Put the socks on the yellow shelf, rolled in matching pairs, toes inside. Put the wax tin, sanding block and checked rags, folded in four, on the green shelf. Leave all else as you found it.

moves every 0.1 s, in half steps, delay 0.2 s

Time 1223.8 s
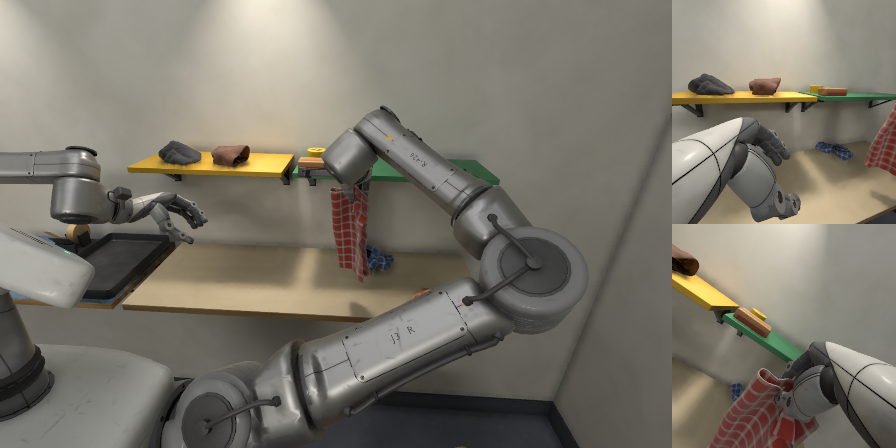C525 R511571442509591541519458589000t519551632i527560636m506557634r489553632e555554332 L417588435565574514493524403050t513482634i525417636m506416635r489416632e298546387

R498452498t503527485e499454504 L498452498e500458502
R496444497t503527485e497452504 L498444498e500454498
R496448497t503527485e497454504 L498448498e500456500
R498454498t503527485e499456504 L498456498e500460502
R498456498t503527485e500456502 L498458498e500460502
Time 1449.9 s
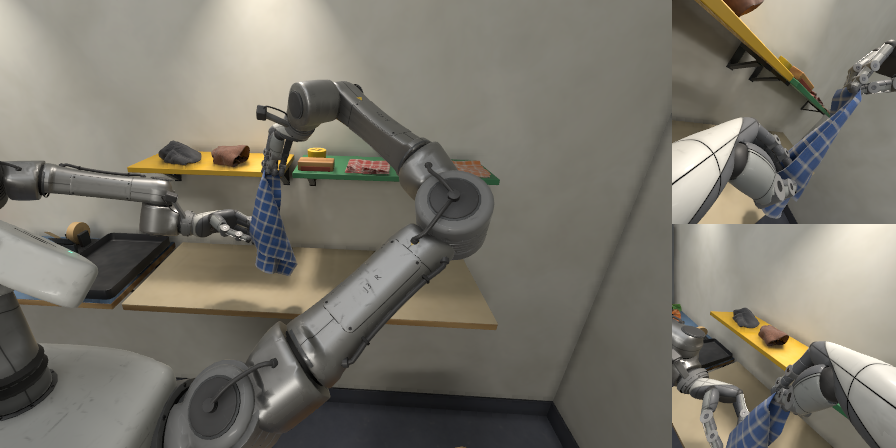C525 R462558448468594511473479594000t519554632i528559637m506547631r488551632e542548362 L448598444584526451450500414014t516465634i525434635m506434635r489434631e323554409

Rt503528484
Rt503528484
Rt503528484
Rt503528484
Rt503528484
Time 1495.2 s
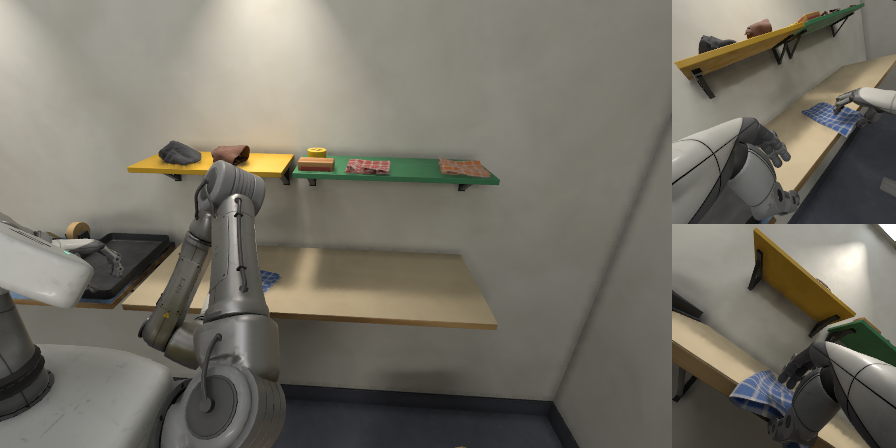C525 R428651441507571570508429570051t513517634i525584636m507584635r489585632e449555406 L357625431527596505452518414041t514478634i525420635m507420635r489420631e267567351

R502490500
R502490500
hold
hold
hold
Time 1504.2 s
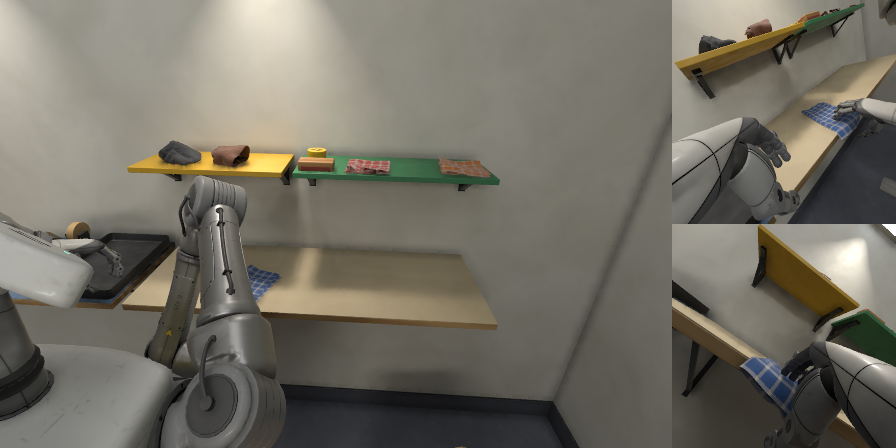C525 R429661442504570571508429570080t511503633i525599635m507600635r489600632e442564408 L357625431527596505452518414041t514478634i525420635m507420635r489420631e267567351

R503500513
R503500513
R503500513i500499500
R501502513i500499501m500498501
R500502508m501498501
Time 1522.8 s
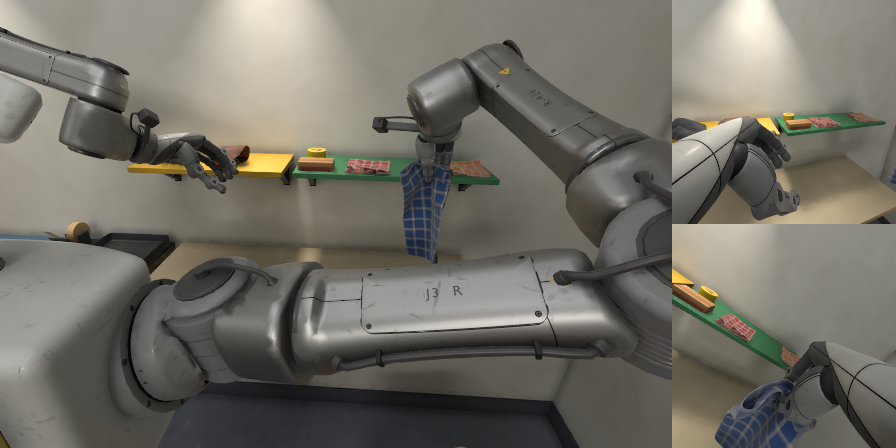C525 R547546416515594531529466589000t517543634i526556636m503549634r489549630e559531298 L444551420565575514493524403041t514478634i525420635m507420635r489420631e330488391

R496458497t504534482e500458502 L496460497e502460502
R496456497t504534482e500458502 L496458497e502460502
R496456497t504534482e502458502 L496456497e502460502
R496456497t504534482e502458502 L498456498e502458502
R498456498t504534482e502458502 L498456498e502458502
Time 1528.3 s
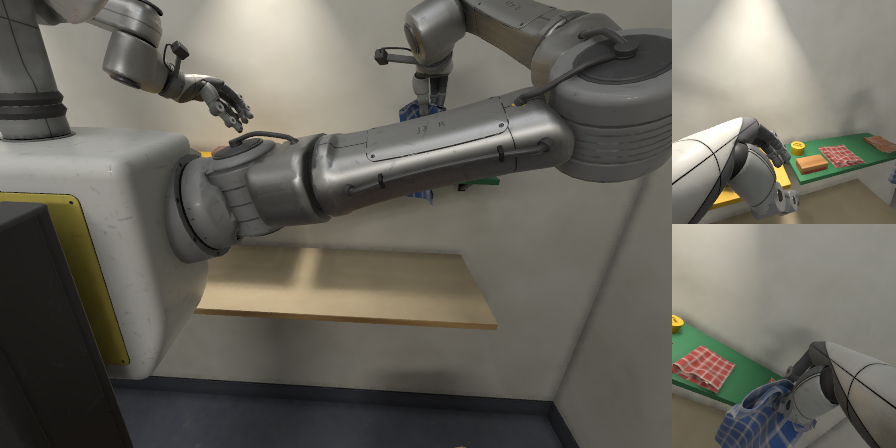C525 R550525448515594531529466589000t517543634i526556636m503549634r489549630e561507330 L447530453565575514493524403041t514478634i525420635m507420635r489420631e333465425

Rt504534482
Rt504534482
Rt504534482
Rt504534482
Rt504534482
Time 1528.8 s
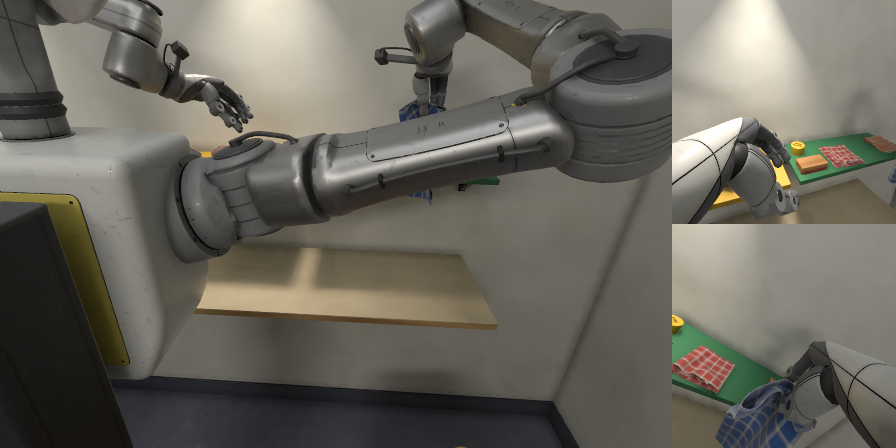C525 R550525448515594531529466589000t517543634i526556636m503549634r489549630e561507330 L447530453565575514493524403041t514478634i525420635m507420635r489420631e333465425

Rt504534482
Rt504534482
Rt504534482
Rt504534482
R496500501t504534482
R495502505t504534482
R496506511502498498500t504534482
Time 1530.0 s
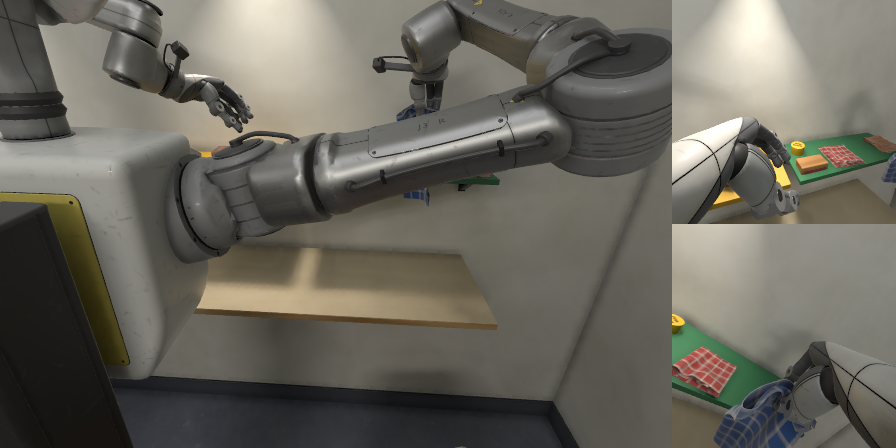C525 R549528454516593533526464590000t517543634i526556636m503549634r489549630e562507334 L447530453565575514493524403041t514478634i525420635m507420635r489420631e333465425

R494516527502496498500t504534482
R494514527502496498500t504534482
R497512526504496499500t504534482
R497512524t504534482
R499512522502498498500t504534482
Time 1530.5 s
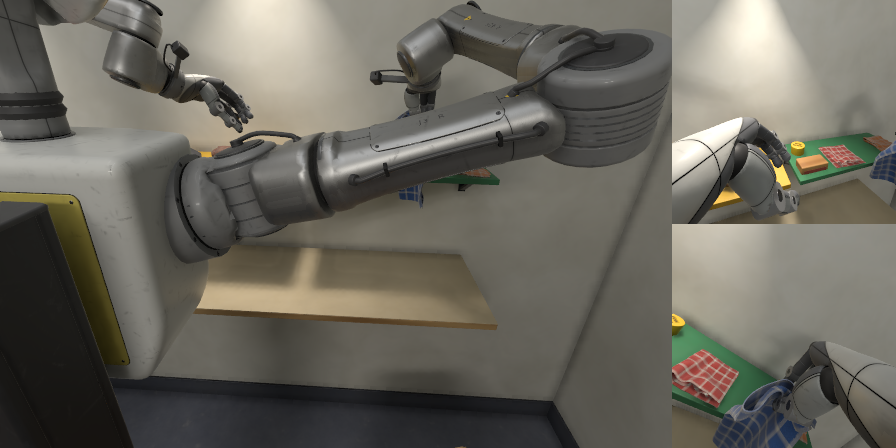C525 R548532462516592536523461589000t517543634i526556636m503549634r489549630e563506339 L447530453565575514493524403041t514478634i525420635m507420635r489420631e333465424

R503510525t504534482
R507510526502498498500t504534482
R508512528t504534482
R511512527502498500500t504534482
R511510527t504534482
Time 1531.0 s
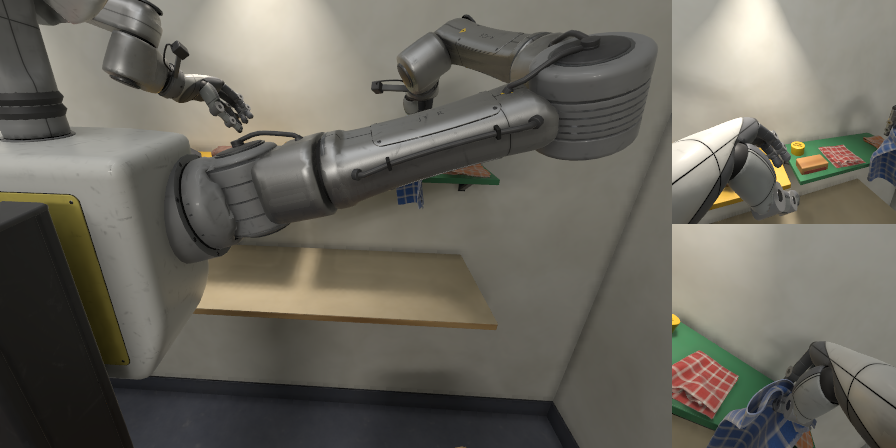C525 R550536470516591537521460589000t517543634i526555636m503549634r489549630e564506345 L447530453565575514493524403041t514478634i525420635m507420635r489420631e333465424

R513508525502498498500t504534482
R513508525t504534482
R512508523t504534482
R510508521t504534482
R509506516500498500500t504534482
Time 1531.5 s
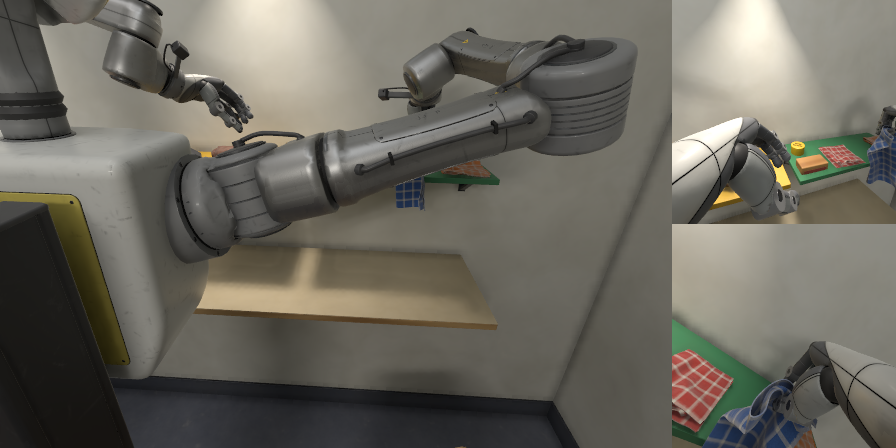C525 R554539477516591538520460589000t517543634i526555636m503549634r489549630e564507350 L447530453565575514493524403041t514478634i525420635m507420635r489420631e333465424

R506502511t504534482
R503500507t504534482
R500498502502500498500t504534482
R498498498t504534482
Rt504534482
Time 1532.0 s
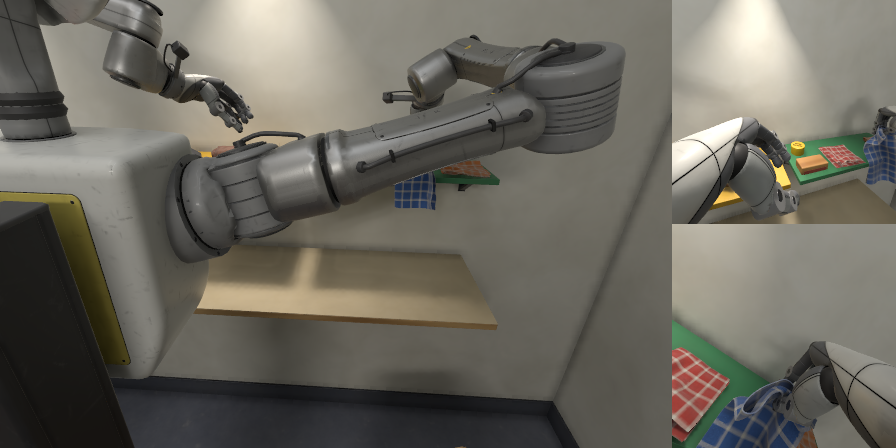C525 R556541481515591538519460590000t517543634i526555636m503549634r489549630e565507354 L447530453565575514493524403041t514478634i525420635m507420635r489420631e333465424

Rt504534482
Rt504534482
Rt504534482
R494496499t504534482
Rt504534482
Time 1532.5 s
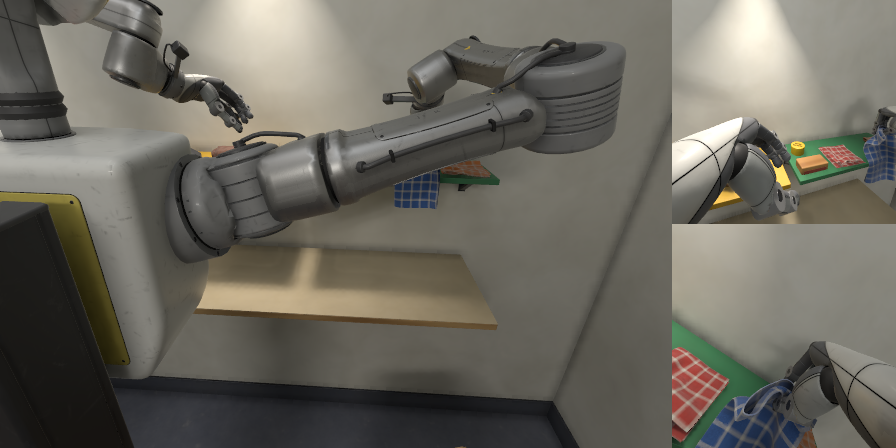C525 R556541481516591538519459589000t517543634i526555636m503549634r489549630e565507354 L447530453565575514493524403041t514478634i525420635m507420635r489420631e333465424

R495496497t504534482
Rt504534482
Rt504534482
Rt504534482
Rt504534482
Rt504534482
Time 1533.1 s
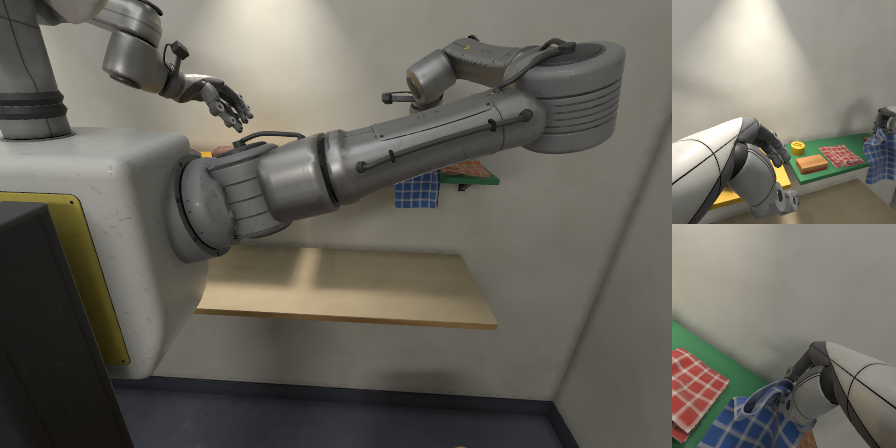C525 R556541481516591538519459589000t517543634i526555636m503549634r489549630e565507354 L447530453565575514493524403041t514478634i525420635m507420635r489420631e333465424

Rt504534482
Rt504534482
R498498502t504534482
R498500508t504534482
R501502516t504534482
R502504521t504534482
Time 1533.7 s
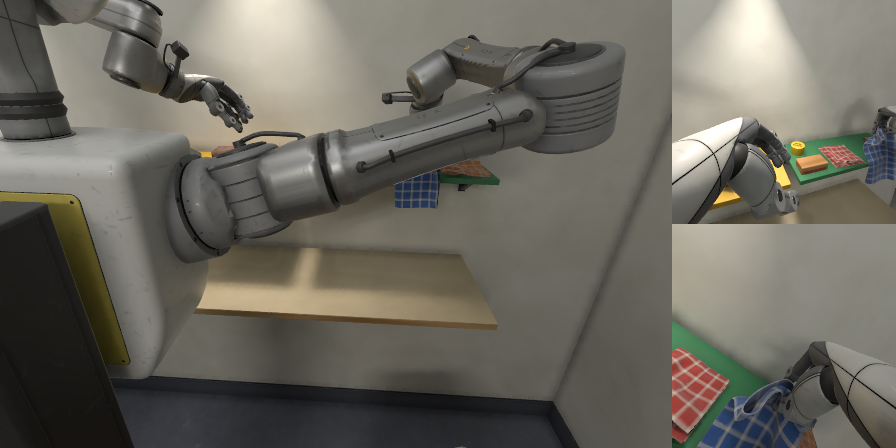C525 R556541481516591538519459589000t517543634i526555636m503549634r489549630e565507355 L447530452565575514493524403041t514478634i525420635m507420635r489420631e333465424

R503504525t504534482
R502504527t504534482
R502504529t504534482
R502506529t504534482
R502506529t504534482
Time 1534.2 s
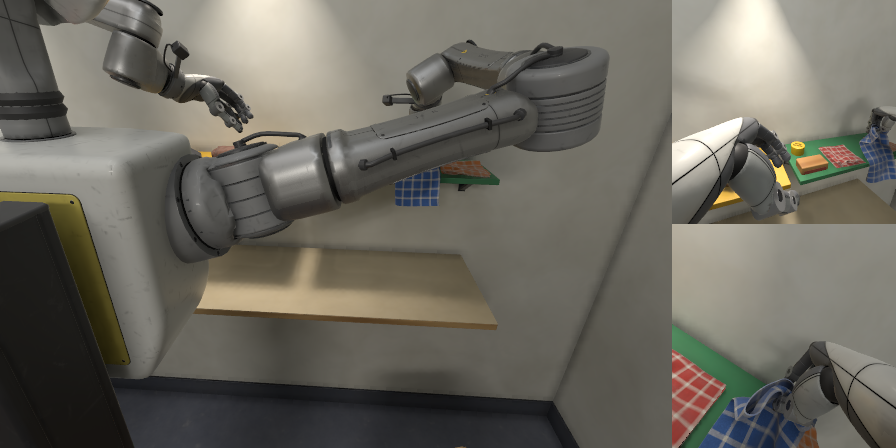C525 R557543488516591538519459589000t517543634i526555636m503549634r489549630e565508362 L447530453565575514493524403041t514478634i525420635m507420635r489420631e333465424

R504506529t504534482
R503504525t504534482
R501504523t504534482
R502502519t504534482e497500524
R499502512t504534482e496498520
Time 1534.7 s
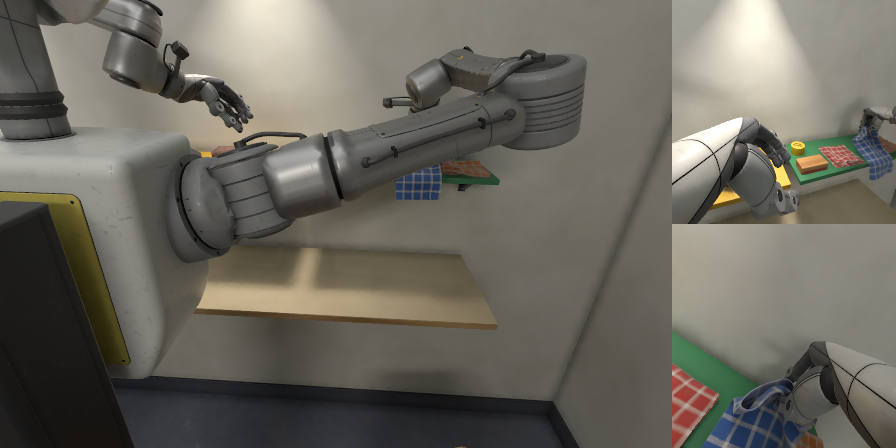C525 R558545496516591538519459589000t517543634i526555636m503549634r489549630e565510369 L447530453565575514493524403041t514478634i525420635m507420635r489420631e333465424

R499498506t504534482
Rt504534482
Rt504534482
Rt504534482
Rt504534482
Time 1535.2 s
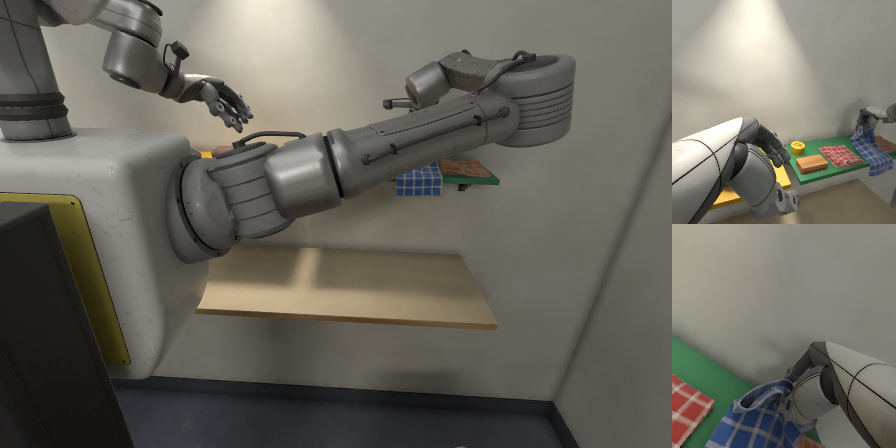C525 R559546499516591538519459589000t517543634i526555636m503549634r489549630e564510372 L447530453565575514493524403041t514478634i525420635m507420635r489420631e333465424

Rt504534482
Rt504534482
Rt504534482
Rt504534482
Rt504534482
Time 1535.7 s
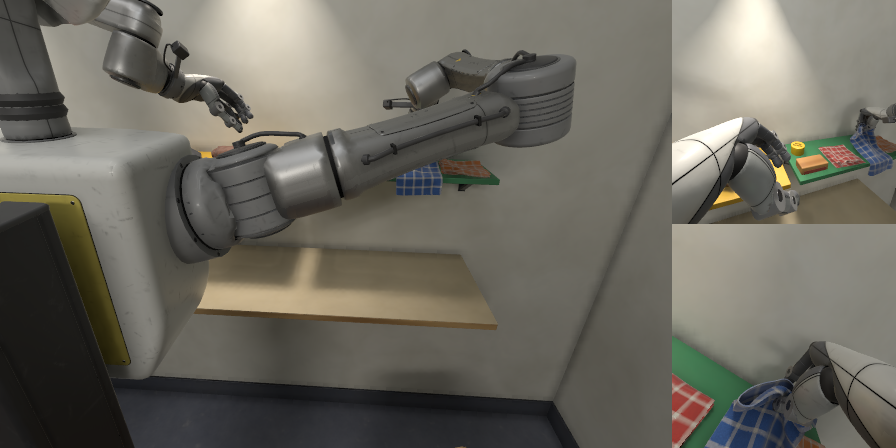C525 R559546499516591538519459589000t517543634i526555636m503549634r489549630e564510371 L447530453565575514493524403041t514478634i525420635m507420635r489420631e333465424

Rt504534482
Rt504534482
Rt504534482
Rt504534482
Rt504534482
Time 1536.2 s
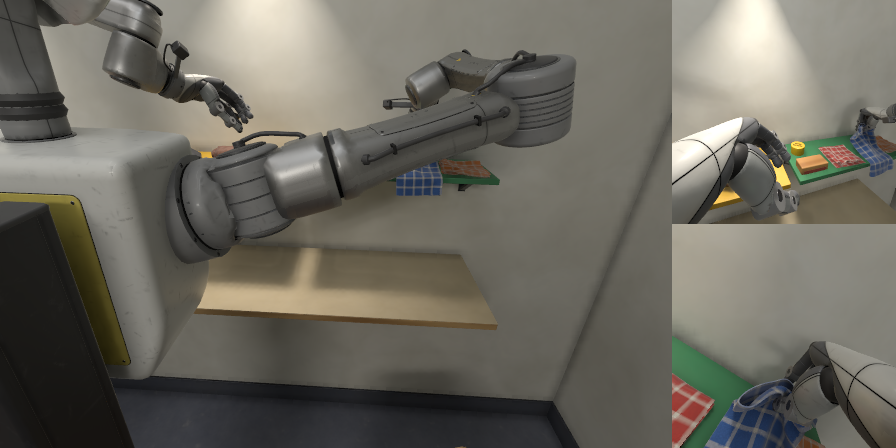C525 R559546499516591538519459589000t517543634i526555636m503549634r489549630e564510371 L447530453565575514493524403041t514478634i525420635m507420635r489420631e333465424

Rt504534482
R495496505t504534482
R492494511t504534482
R491494512t504534482
R492498509t504534482
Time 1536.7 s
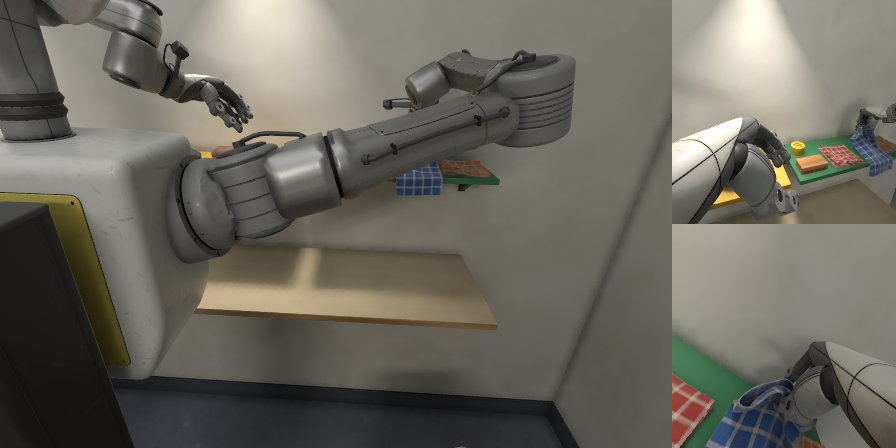C525 R559546500516591538519459589000t517543634i526555636m503549634r489549630e564510373 L447530452565575514493524403041t514478634i525420635m507420635r489420631e333465424

R496504497t504534482
R497510487500498500500t504534482
R498514479t504534482
R497516477500498500500t504534482
R497514477t504534482
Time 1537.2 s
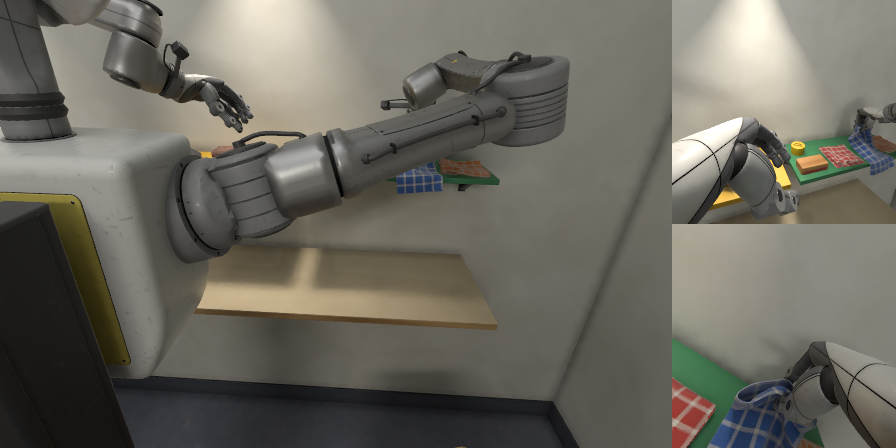C525 R558547500515591538518459589000t517543634i526555636m503549634r489549630e564510372 L447530453565575514493524403041t514478634i525420635m507420635r489420631e333465424

R497510477500498502500t504534482
R495506476t504534482
R495502476500498502500t504534482
R497500475498496502500t504534482
R498500473t504534482
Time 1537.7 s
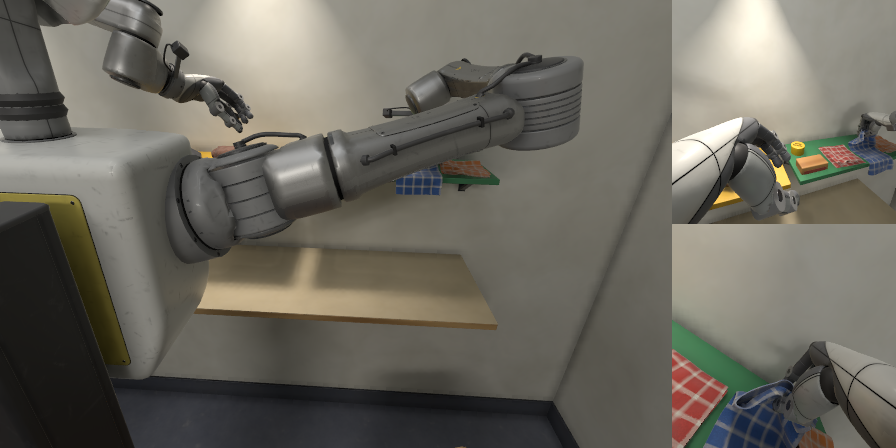C525 R557551495514591539517459590000t517543634i526555636m503549634r489549630e565510367 L447530453565575514493524403041t514478634i525420635m507420635r489420631e333465424

R498502473t504534482
R497504475500500502500t504534482
R495506476t504534482
R496506479498498502500t504534482
R496508479t504534482
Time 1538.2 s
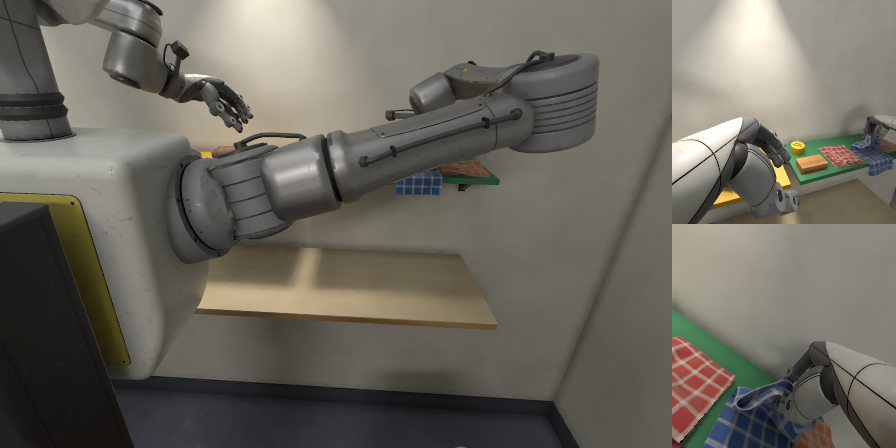C525 R557552488512592538516461590000t517543634i526555636m503549634r489549630e565509361 L447530452565575514493524403041t514478634i525420635m507420635r489420631e333465424

R496510479498500500500t504534482
R496512479t504534482
R496512481t504534482
R497510485t504534482
R498506489498500500500t504534482
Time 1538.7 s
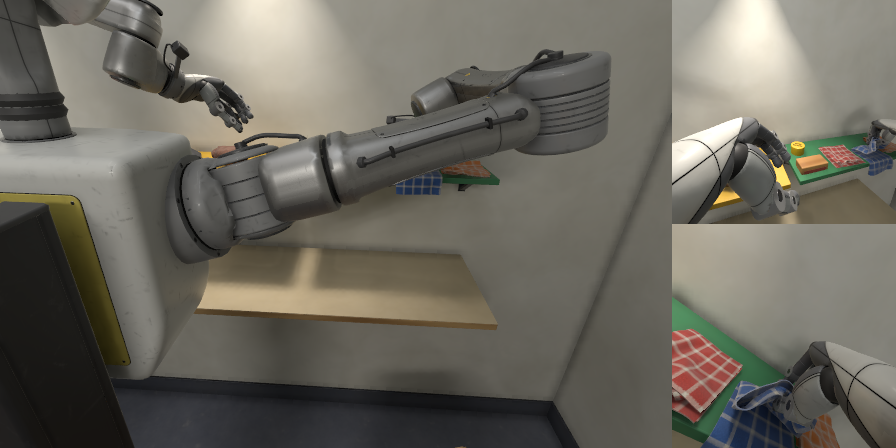C525 R557555483512592537516462591000t517543634i526555636m503549634r489549630e565509357 L447530453565575514493524403041t514478634i525420635m507420635r489420631e333465424

R497502493t504534482
Rt504534482
Rt504534482
Rt504534482
Rt504534482
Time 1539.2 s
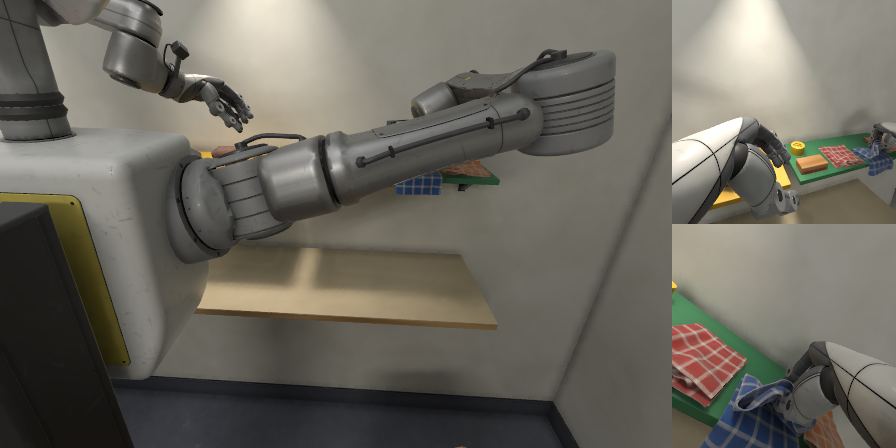C525 R557557482512593536516463591000t517543634i526555636m503549634r489549630e565509356 L447530453565575514493524403041t514478634i525420635m507420635r489420631e333465424

R497500493t504534482
R496502491t504534482
R495504487498500502500t504534482
R495506485t504534482
R495508485496500499500t504534482
R495508487t504534482
R494506489498500502500t504534482
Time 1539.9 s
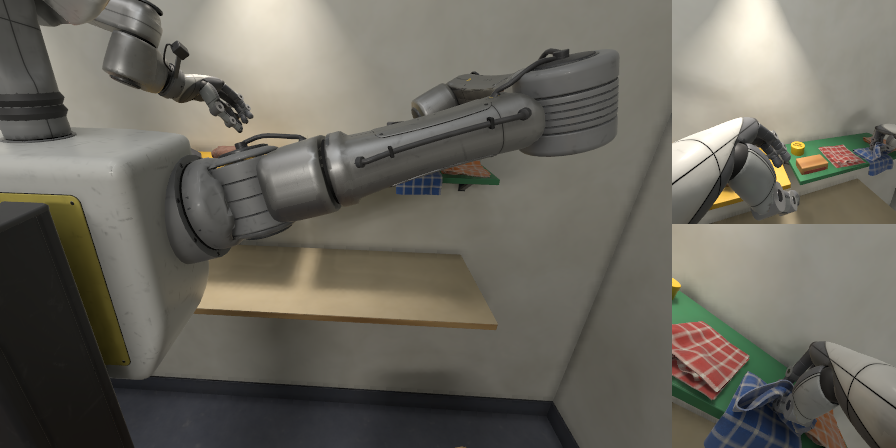C525 R557559479512593535516464592000t517543634i526555636m503549634r489549630e565509354 L447530453565575514493524403041t514478634i525420635m507420635r489420631e333465424

R496504489498500502500t504534482
Rt504534482
R497498495t504534482
Rt504534482
Rt504534482
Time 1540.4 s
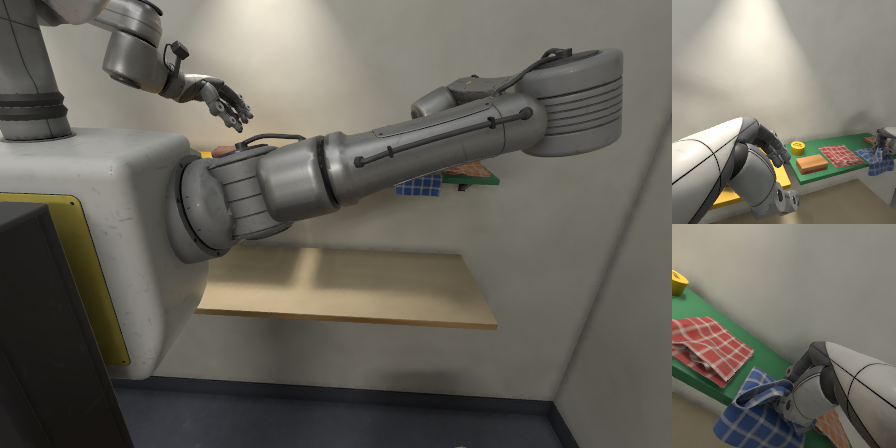C525 R556560477511594533516466593000t517543634i526555636m503549634r489549630e565509353 L447530453565575514493524403041t514478634i525420635m507420635r489420631e333465424

Rt504534482
Rt500505497
Rt496479502
Rt496476502
Rt496475501
Rt497483499
hold
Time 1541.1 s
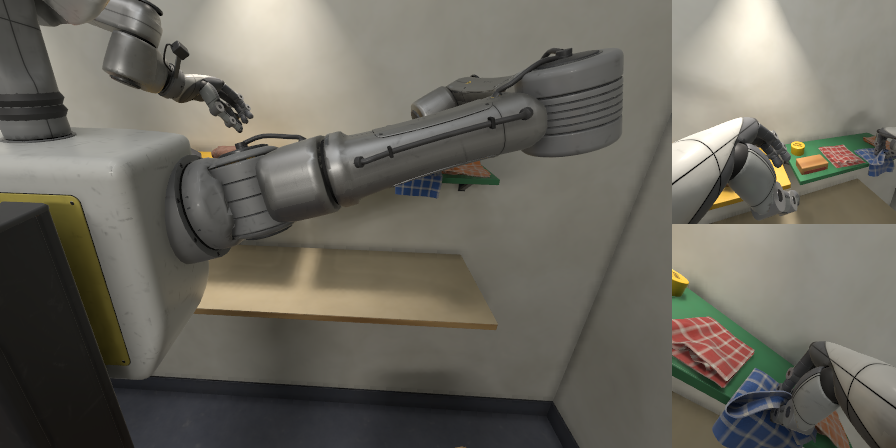C525 R556560477511594533516466593001t514522636i520536627m505543630r489550630e565509353 L447530453565575514493524403041t514478634i525420635m507420635r489420631e333465424

Rt499494499
hold
hold
hold
hold
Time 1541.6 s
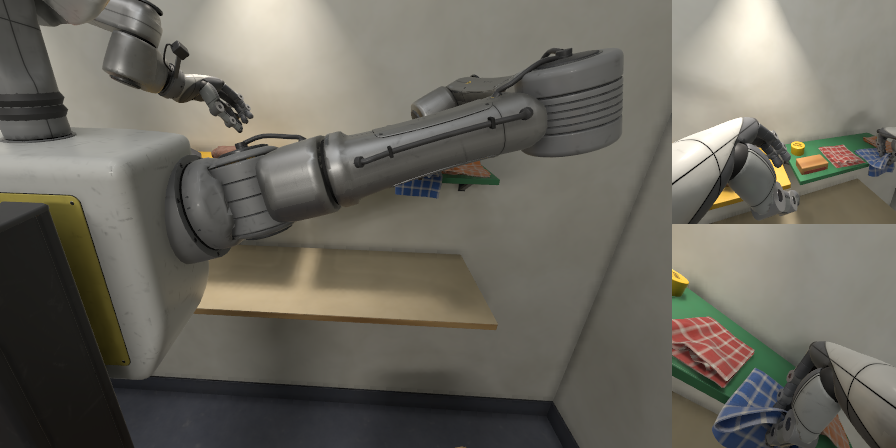C525 R556560477511594533516466593013t512508634i519533625m505542630r489550631e565509353 L447530453565575514493524403041t514478634i525420635m507420635r489420631e333465424

Rt499495499i502506503m499508502r500507500
Rt499494501
Rt498487500i501506503m499509503r500507500
Rt498485499i499507503m500510504r500507501
Rt498483496i500508503m501511504
Rt498482494i502508504
Ri502510504m502504501
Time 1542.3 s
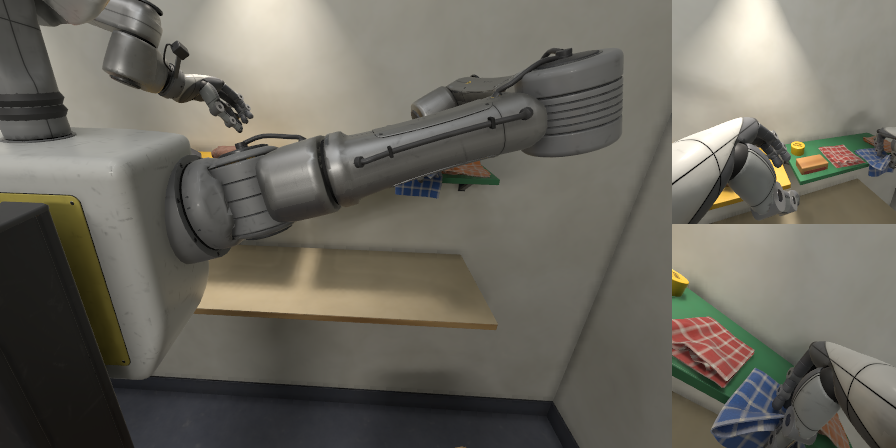C525 R556560477511594533516466593043t509490633i521543630m505556634r488561631e565509353 L447530453565575514493524403041t514478634i525420635m507420635r489420631e333465424

Ri503510503
Ri502509503
Ri502507502
hold
hold
